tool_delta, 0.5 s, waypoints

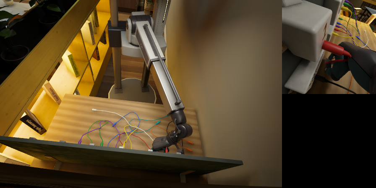R 181 845 182, 8 92 -39, -98 15 14, 0, tips 17 36 105, 19 57 103, 7 32 69, -8 28 64, -17 31 56. Base. Camera 899, 8 81 58, 100 -9 0

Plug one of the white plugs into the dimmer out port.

R506499502500500500501t503520486i504483487m500500500r500500499l500500501
